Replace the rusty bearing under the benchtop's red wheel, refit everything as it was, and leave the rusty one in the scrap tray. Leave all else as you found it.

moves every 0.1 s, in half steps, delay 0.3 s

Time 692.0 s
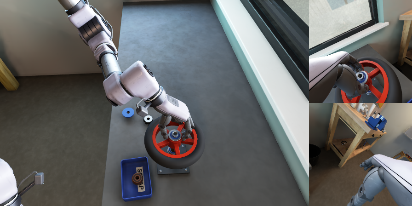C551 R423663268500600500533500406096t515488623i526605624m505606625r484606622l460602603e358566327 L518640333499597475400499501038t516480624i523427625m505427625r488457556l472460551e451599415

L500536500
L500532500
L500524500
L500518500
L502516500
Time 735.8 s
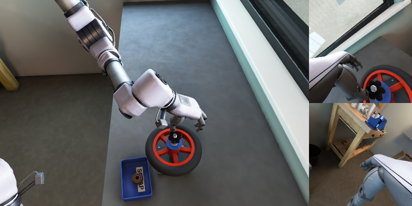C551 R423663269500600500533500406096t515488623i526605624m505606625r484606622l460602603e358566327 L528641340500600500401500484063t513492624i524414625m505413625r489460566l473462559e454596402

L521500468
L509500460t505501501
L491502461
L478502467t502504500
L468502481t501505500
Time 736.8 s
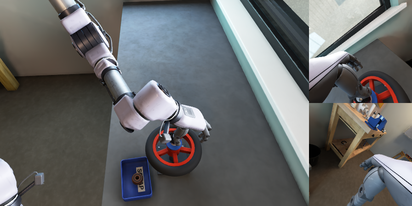C551 R423663268500600500533500406096t515488623i526605624m505606625r484606622l460602603e358566327 L528640330500600500401500483061t520489625i524414625m505413625r489460566l473462559e453593391

L511500539t494501500
L524500532t494497500
L532500521t496495500
L532498511t498493500
L524496510t501493501
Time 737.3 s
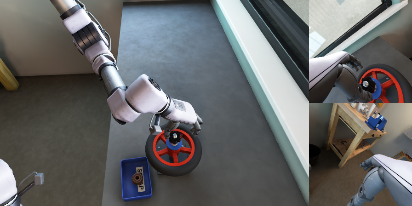C551 R423663268500600500533500406096t515488623i526605624m505606625r484606622l460602603e358566327 L524641337500600500401500483070t516499624i524414625m505413625r489460566l473462559e451597400

L515492518t502493501
L484490515t503494501
L450492503t503498500i500501500m500501500
L436498472t502498500i500504500m500504500
L450500446t501496500i500505500m500505500
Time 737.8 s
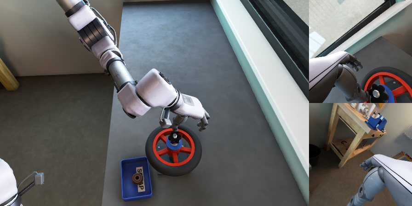C551 R423663268500600500533500406096t515488623i526605624m505606625r484606622l460602603e358566327 L530640341500600500401500483065t512493624i524414625m505413625r489460566l473462559e456595403

L472498446i500505500m500505500
L489498469t500495500i500502500m500502500
L497500492t500501500
Lt500499500i500501500m500501500
hold
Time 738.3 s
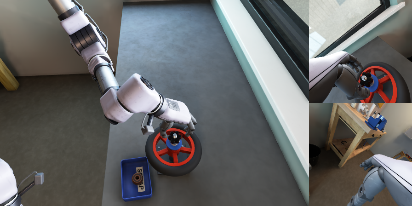C551 R423663268500600500533500406096t515488623i526605624m505606625r484606622l460602603e358566327 L519639334500600500401500483055t515488625i524419625m505418625r489460566l473462559e448598398

Lt500499500
hold
L500502500500484500500
L500504500500462500500
L500504498500446500500
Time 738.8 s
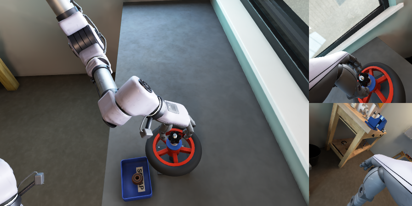C551 R423663268500600500533500406096t515488623i526605624m505606625r484606622l460602603e358566327 L518639333500600500401500483051t515486625i523420625m505419625r489460566l473462559e448598396

L500502500500444500500i500501500
L500504500500460500500t500496500i500504500m500504500
L500506500500480500500t500493500i499507500m500507500
L500508502t500490500i499510500m500510500
Lt500489500i499511500m500511500
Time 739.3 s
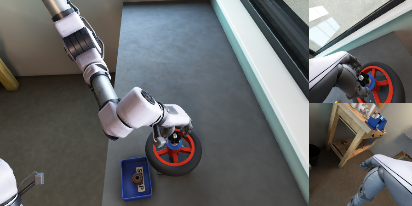C551 R423663268500600500533500406096t515488623i526605624m505606625r484606622l460602603e358566327 L519640333500600499415500447050t515486625i523421625m505420625r489460566l473462559e448594385

Lt500491500i500505500m500504500
Lt500498499
Lt502480494i499511497m500509497r500500498l500500499
Lt504464486i498520494m500518493r500500497l500500497
Lt506456479i498525491m500522490r500500497
Lr500500497
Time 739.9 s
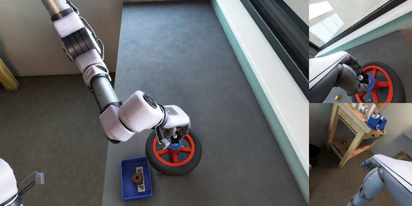C551 R423663268500600500533500406096t515488623i526605624m505606625r484606622l460602603e358566327 L519641333500600500417500445031t515476624i523430626m505430625r489460566l473462559e448593385

L500500498500520500500t506456479i498526491m500523490r500500497l500500498
L500500498500546500500r500500497l500500498
L500500500500576500500r500500497l500500498
L500500500500598500500t507460482i498524492m500521491r500499497l500499498
L500500500500610500500t506464485i498521493m500519493r500499497l500499498
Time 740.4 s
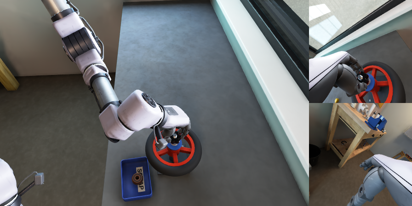C551 R423663268500600500533500406096t515488623i526605624m505606625r484606622l460602603e358566327 L519641333500600500409500458028t514474624i522431626m505431625r489460561l473462555e447595389

L500500500500614500500t507460482i498523492m500521491l500499498
L498500500500616500500t507456479i498526491m500523490r500499498l500499498
L498500500500614500500t507456478
L500500500498614502500r500498499l500499499
L500502500498616502500i498526490
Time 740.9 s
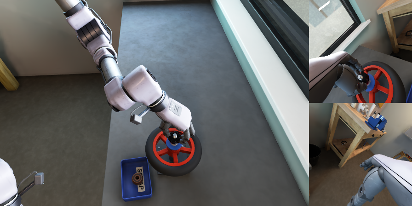C551 R423663269500600500533500406096t515488623i526605624m505606625r484606622l460602603e358566327 L518641333500600501413500549028t514474624i522431626m505431625r488459557l472461552e454598414

L500502502498614502500
L500502502500610502500
L500500502500602502500
L500500500498584502500
L500500500498556502500
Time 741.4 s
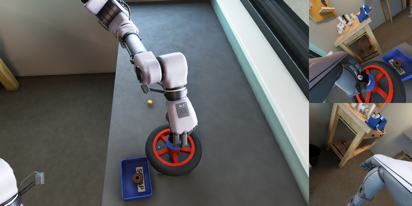C551 R423663268500600500533500406096t515488623i526605624m505606625r484606622l460602603e358566327 L518641333500600500484500599028t515474624i522431626m505431625r488457556l472460551e467588423

L500500500500528502500
hold
L500500500500500500500t505463484i498522492m500519492l500500499
Lt504468488i498519494m500516494
hold
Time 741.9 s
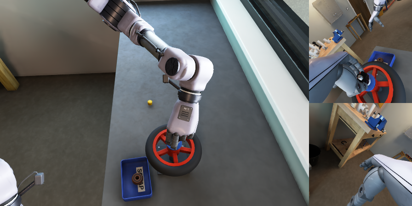C551 R423663268500600500533500406096t515488623i526605624m505606625r484606622l460602603e358566327 L518641333500600500536500593028t515474624i522431625m505431625r488457556l472460551e475581412

L500500502500512500500
L500500502500528500500
L502502502502548500500
L502502502502564500500
L500500502502566500500t503464485i498522493m500518492
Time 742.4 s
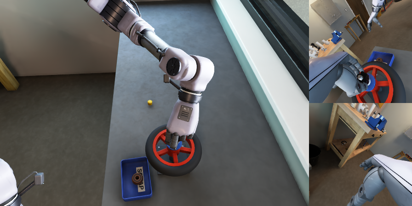C551 R423663268500600500533500406096t515488623i526605624m505606625r484606622l460602603e358566327 L518641333500600499541500591029t515475624i522431626m505431625r488457556l472460550e475581411

L500500502500560500500t502460482i498525491m500520491
L500500502500538500500t502456479i498527490m500521490
L500500502502518500500t501456479
hold
hold
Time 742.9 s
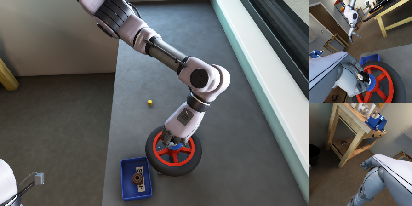C551 R423663268500600500533500406096t515488623i526605624m505606625r484606622l460602603e358566327 L518641333500600499581501559028t519474624i522430626m505432625r488457556l472460550e476571387

Lt501458481i498526491m500520491
L500500502t499478494i499513497m500510497
Lt501500500i500500501m500501500
Lt500501500i500499500m500499500
hold
Lt499500499i500500499m500500499
Lt499501500i500499500m500499500
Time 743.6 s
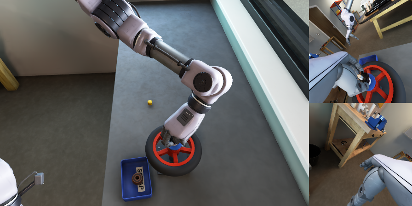C551 R423663268500600500533500406096t515488623i526605624m505606625r484606622l460602603e358566327 L518641333500600500582500557032t519476625i523428626m505431625r488457556l472460550e476570385

Lt499505500i500496500m500495500r500501501l500500501
Lt498510500i501492500m500491500r500502505l500501504
Lt498510500i501491499m500488500r500503506l501502506
Lt498506500i500495499m500493500r500502507l501502506
Li500499500m500499500r500501505l500501504
Lt499500500r500500504l500500503
Ll500500502
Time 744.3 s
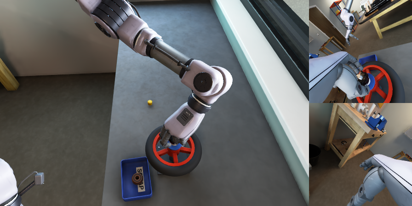C551 R423663268500600500533500406096t515488623i526605624m505606625r484606622l460602603e358566327 L518641333500600500582500557052t516486624i524419625m505419625r489460561l473462555e476570385

hold
hold
L502500500500476500500
L502500500500450500500
L499504506500424500500
L498502502498408500500
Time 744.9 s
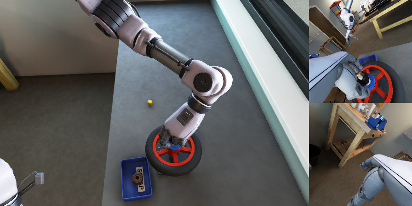C551 R423663268500600500533500406096t515488623i526605624m505606625r484606622l460602603e358566327 L518641333500600500581500558052t515487624i524419626m505420625r489460566l473462559e476572388

L496500499498400500500
L496498499498398500500
L496500499496396501500
L498500498496398501500
L497500496498398498500
